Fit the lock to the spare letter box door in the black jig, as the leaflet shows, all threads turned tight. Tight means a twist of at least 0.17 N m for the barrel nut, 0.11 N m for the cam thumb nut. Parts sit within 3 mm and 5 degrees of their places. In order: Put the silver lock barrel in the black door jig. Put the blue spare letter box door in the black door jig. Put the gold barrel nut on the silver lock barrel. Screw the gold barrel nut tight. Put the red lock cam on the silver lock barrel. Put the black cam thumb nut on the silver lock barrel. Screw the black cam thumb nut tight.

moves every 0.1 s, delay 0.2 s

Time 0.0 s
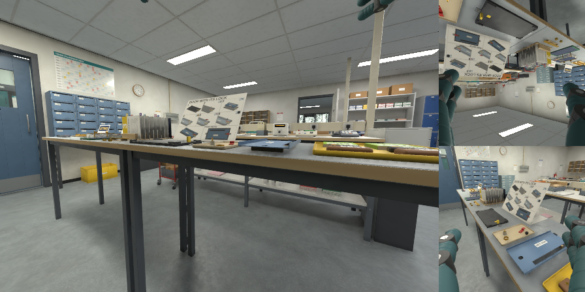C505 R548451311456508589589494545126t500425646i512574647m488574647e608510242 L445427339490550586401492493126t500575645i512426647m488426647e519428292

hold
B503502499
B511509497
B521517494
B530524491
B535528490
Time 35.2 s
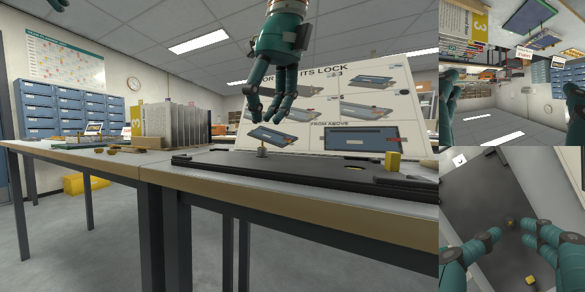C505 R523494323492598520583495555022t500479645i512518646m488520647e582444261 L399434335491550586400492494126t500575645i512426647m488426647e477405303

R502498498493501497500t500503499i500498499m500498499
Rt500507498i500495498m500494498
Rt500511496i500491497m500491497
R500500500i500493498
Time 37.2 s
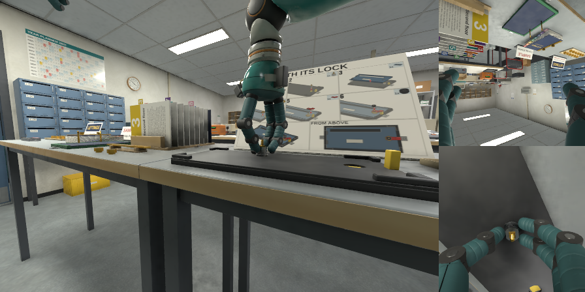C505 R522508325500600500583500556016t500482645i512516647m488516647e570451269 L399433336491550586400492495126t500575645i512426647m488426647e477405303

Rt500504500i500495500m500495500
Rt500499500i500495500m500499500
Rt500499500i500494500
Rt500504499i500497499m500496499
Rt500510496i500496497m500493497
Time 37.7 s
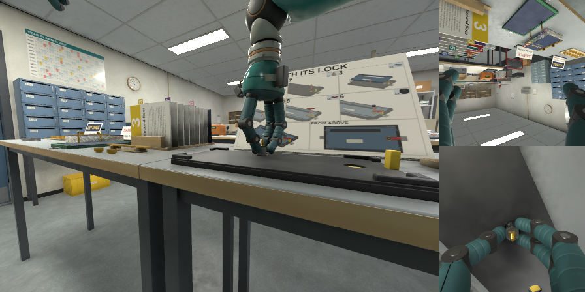C505 R522508325500600500583500556010t500485646i512512647m488513647e570451269 L399433336491550586400492495126t500575645i512426647m488426647e477405303

hold
Rt500510496i500495497m500493497
Ri500494498
hold
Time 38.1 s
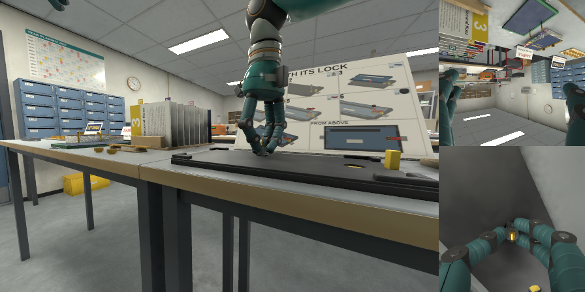C505 R522508325500600500583500556008t500486645i512511646m488512647e570451269 L399433336491550586400492495126t500575645i512426647m488426647e477405303

hold
R500490500
R501480499501499500500
R506472494504496500500
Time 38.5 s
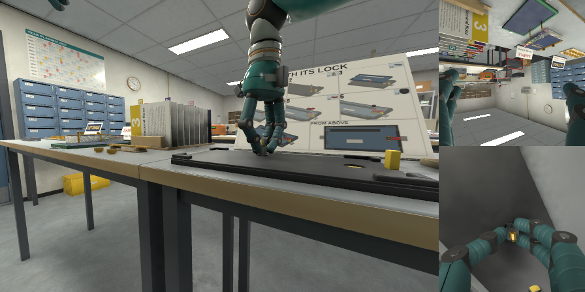C505 R522508325500600500583500556007t500486645i512511646m488512647e570451269 L399433336491550586400492495126t500575645i512426647m488426647e477405303

R514470486508492500500
R526473477510486500500
R535480469510480499500e553487467
R540490466502477498500e546494469
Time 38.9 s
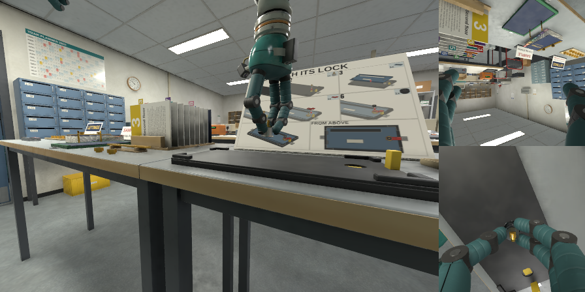C505 R525497322500600507579496561007t500486645i512511646m488512647e576445265 L399433336491550586400492495126t500575645i512426647m488426647e477405303

R539498467494478496500t500509497i500493497m500491497e533501477
R532508473489483497500t500511496i500492497m500490496e522507486
R524515481489488498500t500512495i500491496m500489496
R514519489493494499500
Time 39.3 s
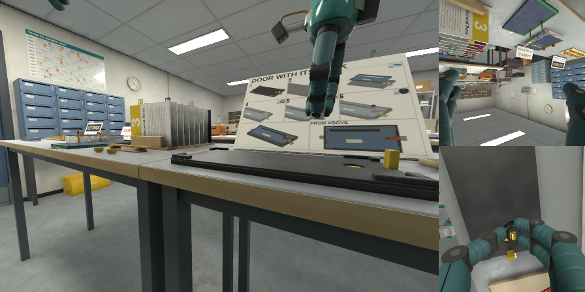C505 R541492308499599511556491583007t500486645i512511646m488512647e595442252 L399433336491550586400492495126t500575645i512426647m488426647e477404303

R505518496497498500500
R501512499
hold
hold
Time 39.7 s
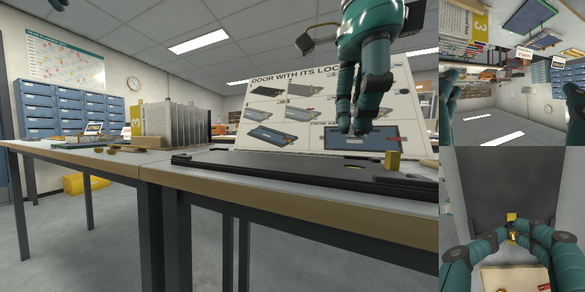C505 R548500302500600501546499589007t500487645i512510646m488511647e600447250 L399433335491550586400492495126t500575645i512426647m488426647e477405303

hold
R499506501
R499511500
R500513500
R500512500
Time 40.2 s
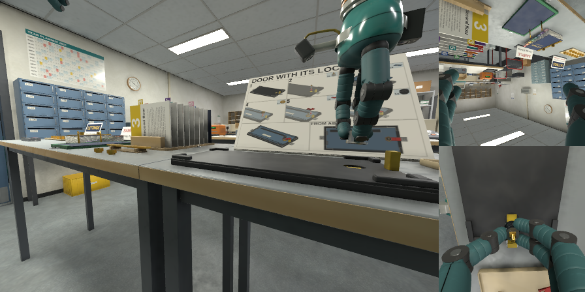C505 R548501302500600501546499589007t500487645i512510646m488511647e600448250 L399433335491550586400492495126t500575645i512426647m488426647e477405303

R500511500
R500509500
R500505501
R500503501
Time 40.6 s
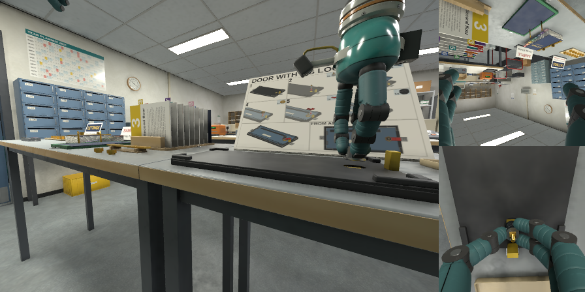C505 R548507302500600501546500589007t500487645i512510646m488511647e601451250 L399433336491550586400492495126t500575645i512426647m488426647e477405303

hold
R499501500
R499500499
R499500498
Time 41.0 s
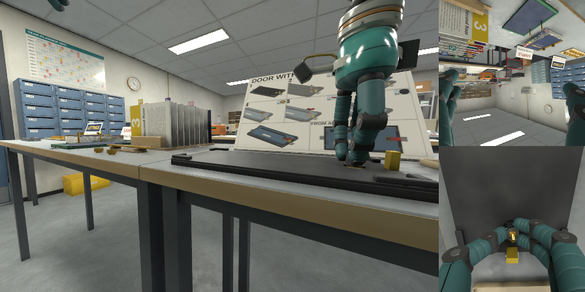C505 R548509302500600500546500589007t500487645i512510646m488511647e601452251 L399433336491550586400492495126t500575645i512426647m488426647e477405303

R500500499
R501501499
R502501500
Rt500509496i500493497m500490496
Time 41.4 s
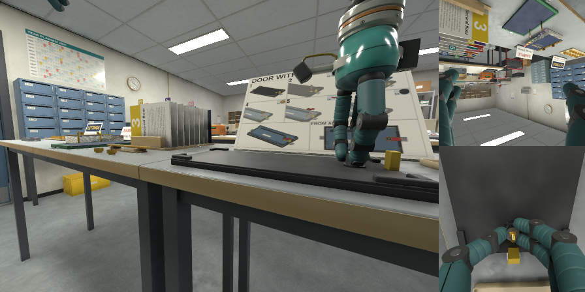C505 R547509302500600501546499589007t500487645i512510646m488511647e601452251 L399433336491550586400492495126t500575645i512426647m488426647e477405303

R500501501t500508497i500495498m500492496
hold
R500501500m500492497
hold
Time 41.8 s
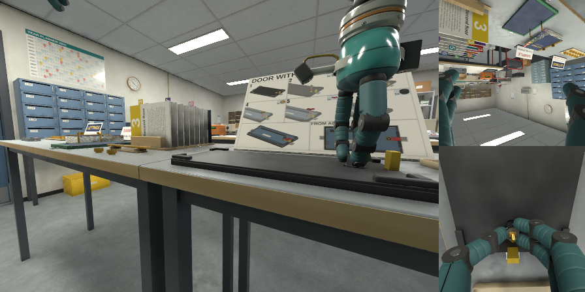C505 R548509302500600501546500589007t500486645i512510646m488511647e601452251 L399433336491550586400492495126t500575645i512426647m488426647e477405303

hold
Rt500506498i500496499m500494498
Rt500502499i500499499m500498499
Rt500499500i500501500m500501500
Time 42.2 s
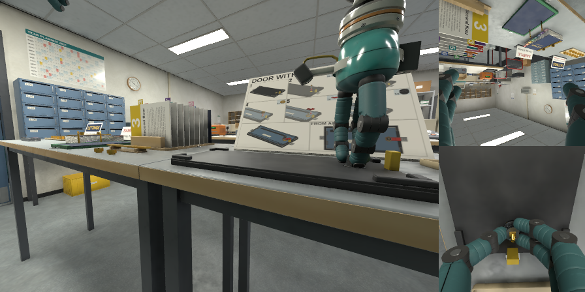C505 R548509302500600501546500589007t500486645i512510646m488511647e602453251 L399433336491550586400492495126t500575645i512426647m488426647e477405303

Rt500498500i500502500m500502500
Rt500497500i500503500m500503500
Rt500496500i500504500m500504500
Rt500495500i500507500m500506500
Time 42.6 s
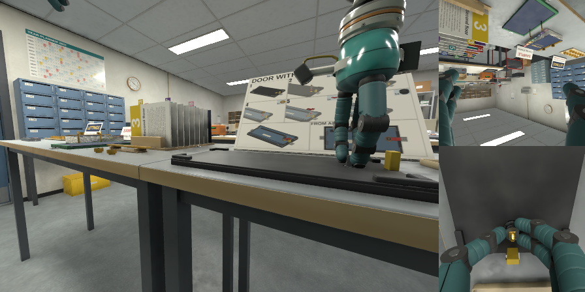C505 R548509302500600501546500589011t500484645i512512646m488513647e602453251 L399433336491550586400492495126t500575645i512426647m488426647e477405303

Rt500497500
Ri500504500m500503500
hold
R500498500t500496500i500504500m500504500
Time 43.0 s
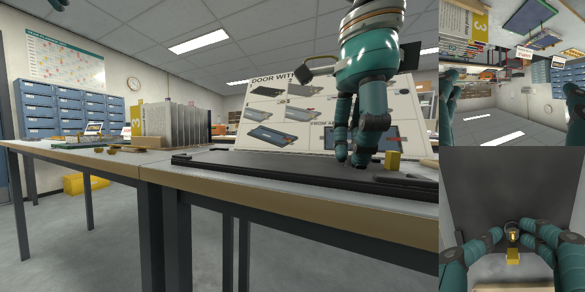C505 R548509302500600501546500589021t500480645i512518646m488519647e602453251 L399433336491550586400492495126t500575645i512426647m488426647e477405303

R500489500t500488500i500513500m500513500
R502480499t500480500i500521500m500521500
R511475496502502499500t500474500i500526500m500526500
R522475491506506499500t500472500i500528500m500528500e516485477
